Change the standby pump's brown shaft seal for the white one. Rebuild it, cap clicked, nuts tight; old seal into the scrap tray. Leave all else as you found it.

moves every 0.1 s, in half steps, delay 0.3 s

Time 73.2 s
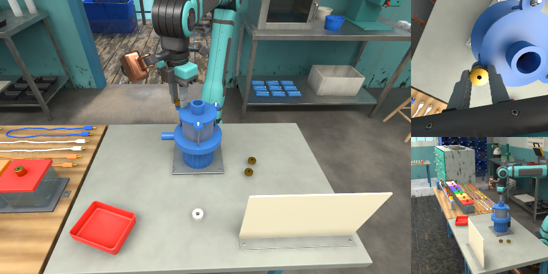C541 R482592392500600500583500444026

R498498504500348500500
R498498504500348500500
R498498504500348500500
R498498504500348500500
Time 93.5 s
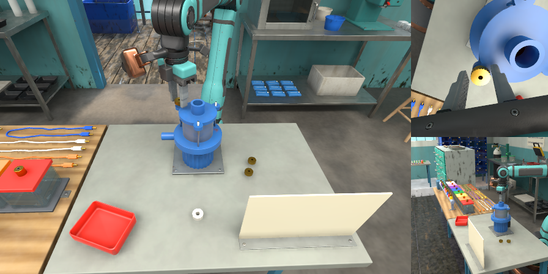C541 R481592392500600500561500421035

R499498502500652500500
R499498502502652501500
R500500500501652498500
R500500500501652498500
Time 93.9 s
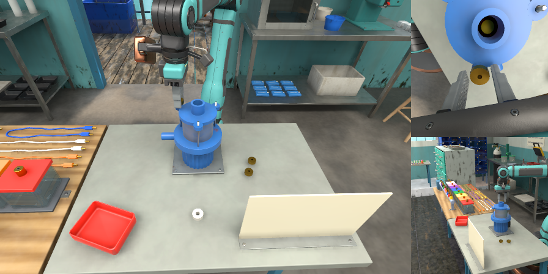C541 R481592392500600499493499400035

R500500500501644498500
R499498502500606500500
R499498502500554500480
R501498503500478500500
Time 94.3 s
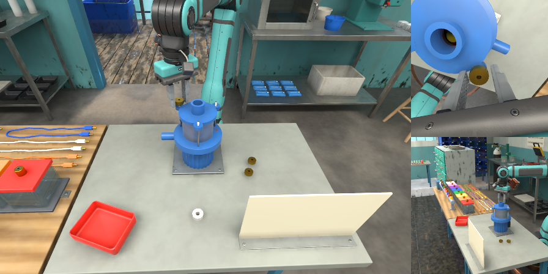C541 R481592392500600500415500447035

R501498503500416500500
R499498502500372500500
R499498502500354500500
R499498502500350500500
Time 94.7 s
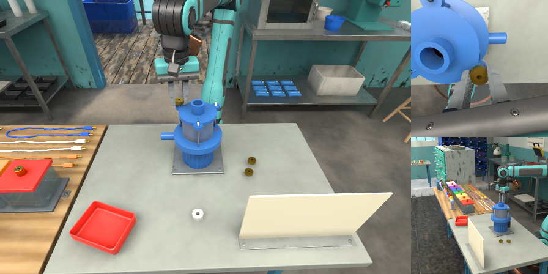C541 R482592392500600500403500475025

R499498502500348500500
R499498502500348500500
R499498502500348500500
R501498503500348500500
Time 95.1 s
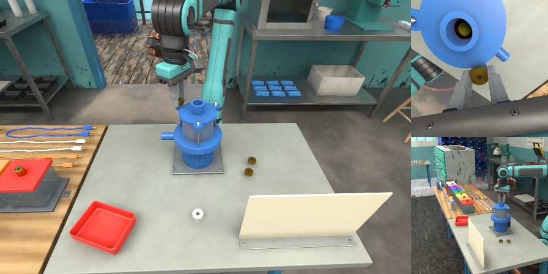C541 R481592392500600500453500412024

R501498503500348500500
R500498504500348500500
R500496504500348500500
R500496504500348500500
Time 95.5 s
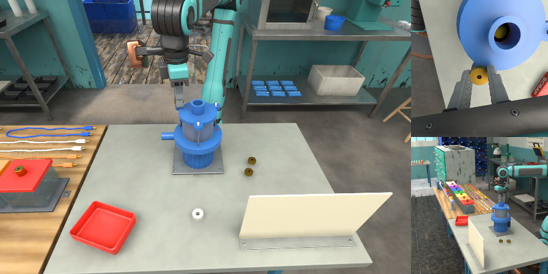C541 R481592392500600500533500406024

R500496504500348500500
R498494504500348500500
R498494504500348500500
R498494506500348500500
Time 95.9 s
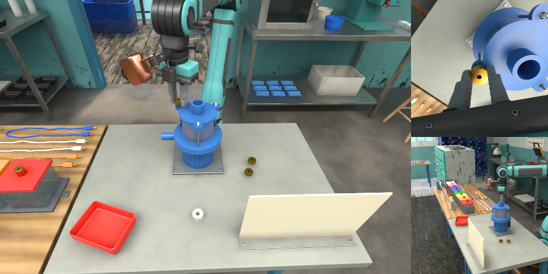C541 R482592392500600500592500461024

R498492506500348500500
R498492506500348500500
R498492506500348500500
R496490505500348500500
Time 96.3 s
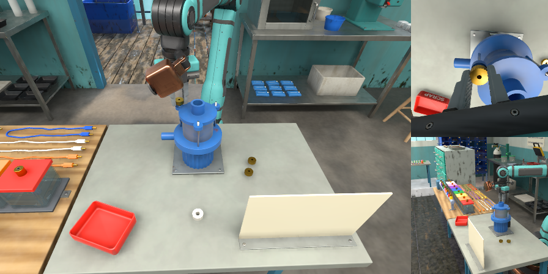C541 R482592392500600500591500542024

R497490503500348500500
R497490503500348500500
R497490503500348500500
R497490503500348500500
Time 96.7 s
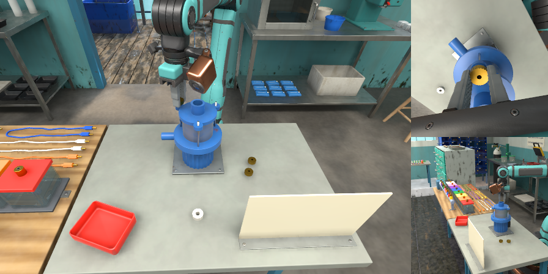C541 R482592392500600500530500595024

R497490503500354500500
R497490503499394502500
R497494501499438502500
hold
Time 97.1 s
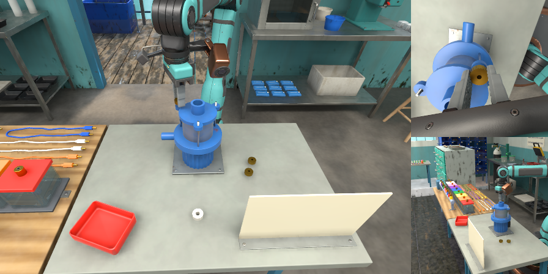C541 R482591392500600500450500586024

hold
hold
hold
R497480501500506500500
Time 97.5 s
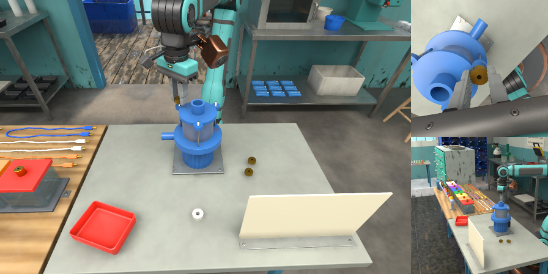C541 R482590392500600500422500562024

R501460503500514500500
R512438503502530501500
R532426502502548501500
R566430501500566500500
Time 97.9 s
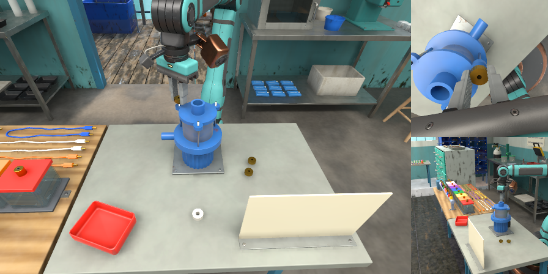C541 R482589392500600500422500563024

R598446503500580500500
R621472504498586499500
R630496506498588499500
R632524504499590497500
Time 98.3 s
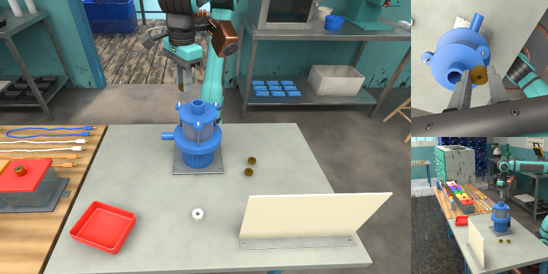C541 R487579392499600500441499581024

R632546504499592497500
R628568503499596497500
R624586503499598497500
R613602503499600497500
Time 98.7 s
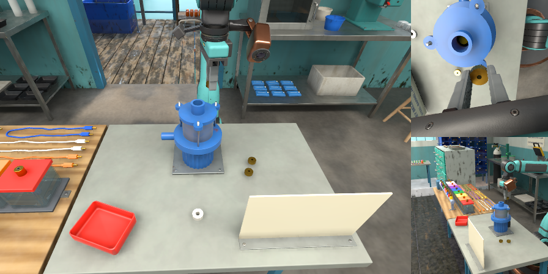C541 R507578393499600500486499599024

R602618503499600497500
R587630503498600499500
R572638504498600499500
R557646504498602499500
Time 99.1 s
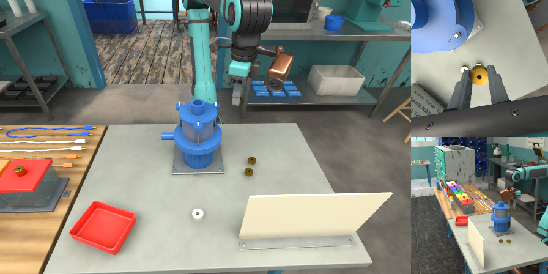C541 R526592393499600501538500593024

R543650505499602497500
R533648503498598499500
R523638503500592500500
R514616503500576500500
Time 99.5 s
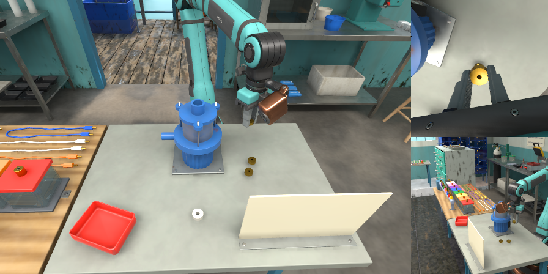C541 R538613393499600500581500559024

R507590503500556500500
R503564503498534499500
R501546503
R499530502
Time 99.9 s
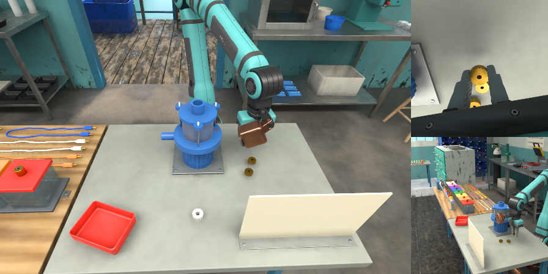C541 R541635393500600501599500515024

hold
R499506502
hold
hold
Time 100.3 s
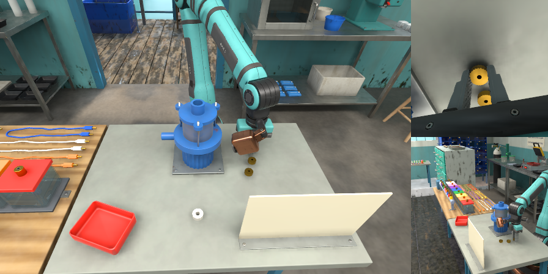C541 R542643393500600500600500504024

R499498502500500500515
hold
hold
R499496502
R499482502
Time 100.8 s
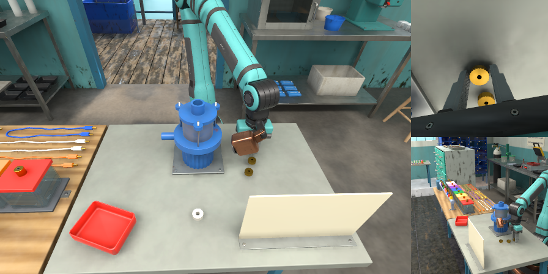C541 R541643393500600500600500504039

R502460501
R502426501
R499394502
R497364501
R493348501
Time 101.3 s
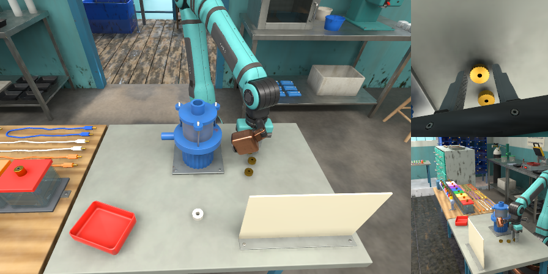C541 R541642393500600500600500504039

R477340497
R459342494502500501515
R435348491
R415358487
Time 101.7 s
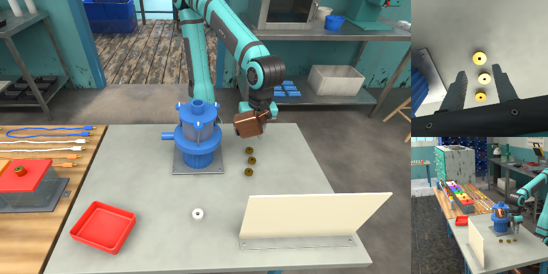C541 R541623393500600500600500504039

R397370483
R382382482
R370396479
R364412479
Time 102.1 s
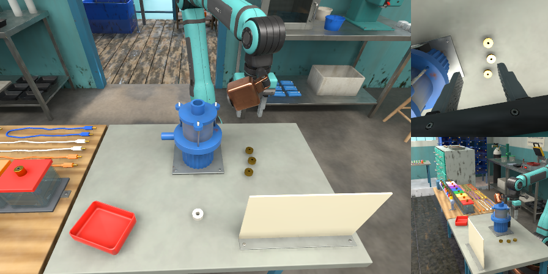C541 R533599391500600500600500504054

R368438478
R378468480
R405504485
R433536490
